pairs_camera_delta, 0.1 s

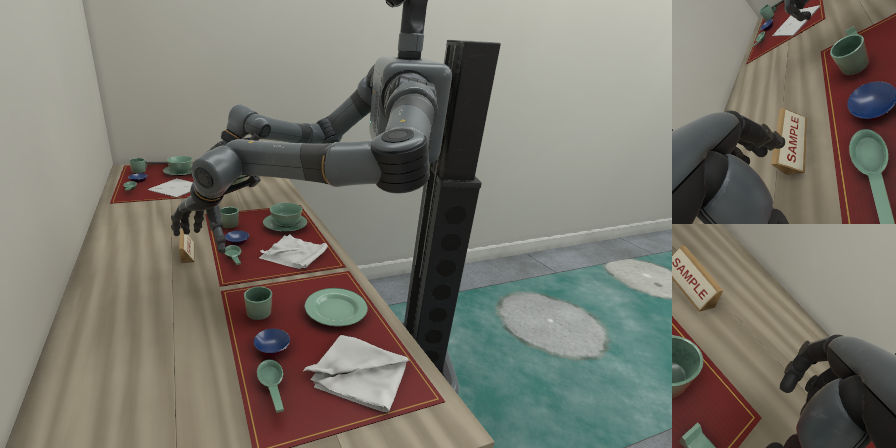R -366 -117 1270, -4 90 42, -82 21 -53, 29, tips 17 15 110, 27 78 113, 6 43 74, -13 40 66. L -300 34 953, -4 91 42, 71 32 -62, 96, tips 17 21 118, 30 -110 122, 6 -115 120, -19 -115 116. Base. Camera 1319, 5 -91 -42

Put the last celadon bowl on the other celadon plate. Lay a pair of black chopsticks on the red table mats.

R: position x=-16 y=-14 z=+26 rotation rx=+0.0 ry=+0.5 rz=+0.2 grip=+2 thumb thumb_x=+0 thumb_y=-1 thumb_z=+0 index index_x=+0 index_y=+2 index_z=+1 middle middle_x=+0 middle_y=+0 middle_z=+1 ring ring_x=+0 ring_y=+0 ring_z=+1 | L: position x=-25 y=-24 z=+46 rotation rx=+0.4 ry=-2.9 rz=-0.9 thumb thumb_x=+0 thumb_y=+1 thumb_z=+0 index index_x=+1 index_y=-4 index_z=-3 middle middle_x=+0 middle_y=+0 middle_z=+0 ring ring_x=+0 ring_y=+0 ring_z=+0 | base forward=+0 left=+0 turn_left=+0.0
